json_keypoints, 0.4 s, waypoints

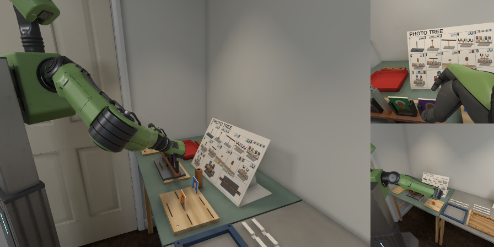R 411 -341 155, 42 46 -78, 74 -68 0, 31, tips 15 15 125, 15 78 125, 7 43 74, -10 40 66. Base. Camera -262 -892 558, 78 56 -28, 58 -82 -3
{"arm": {"points": [360.6, -396.4, 248.2, 392.5, -323.7, 154.7, 430.0, -358.0, 154.6], "thumb": [15.1, 15.0, 124.8], "index": [14.8, 78.3, 125.5], "middle": [6.5, 43.3, 74.3], "ring": [-9.7, 39.8, 65.5]}, "base": [0.0, 0.0, 0.000]}

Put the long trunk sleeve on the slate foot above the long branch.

{"arm": {"points": [361.3, -385.7, 392.7, 386.4, -328.8, 287.0, 422.3, -364.7, 288.4], "thumb": [15.1, 15.1, 124.8], "index": [14.8, 78.5, 125.5], "middle": [6.5, 43.3, 74.5], "ring": [-9.7, 39.8, 65.6]}, "base": [0.1, 0.0, 0.000]}
